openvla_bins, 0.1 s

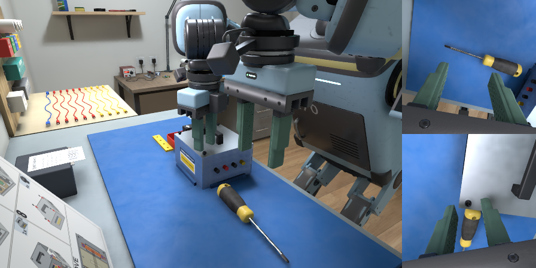R 8 17 555, 1 91 41, 63 -32 71, 30. L 83 22 363, 2 92 39, -53 -32 78, 50. Base. Camera 365, -1 -92 -40

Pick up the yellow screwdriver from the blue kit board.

128 121 128 128 115 122 146 127 128 132 125 115 122 117 128 128 128
